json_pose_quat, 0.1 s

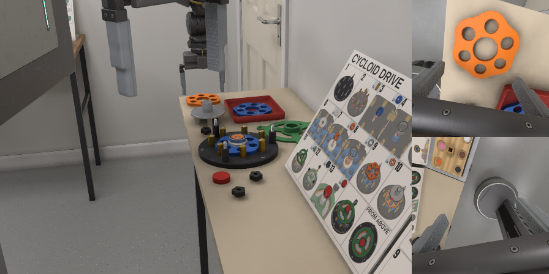R 394 -203 378, 0 0 -100, -66 -76 0, 110. L 290 783 52, 0 -1 -100, 97 24 0, 110. Base. Camera 491 -701 511, -12 91 -38, 99 11 -5
{"right": {"position": [0.394, -0.203, 0.378], "rotation": [0.002, 0.937, -0.350, 0.000], "gripper": 0.110}, "left": {"position": [0.290, 0.783, 0.052], "rotation": [0.002, 0.615, 0.788, -0.003], "gripper": 0.110}, "base": [0.000, 0.000, 0.000]}

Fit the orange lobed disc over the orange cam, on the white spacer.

{"right": {"position": [0.395, -0.203, 0.378]}, "left": {"position": [0.284, 0.799, 0.032], "rotation": [-0.001, 0.615, 0.788, -0.002]}}
